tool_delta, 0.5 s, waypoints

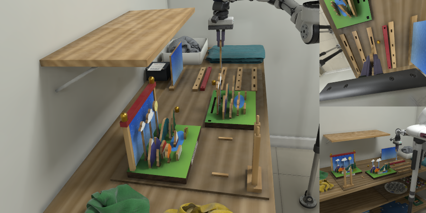R 253 412 1407, -1 100 0, -96 0 26, 7. Base. Camera 635, -4 45 89, 100 9 0

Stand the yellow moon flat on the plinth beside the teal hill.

R668483518500500500493 B500500500
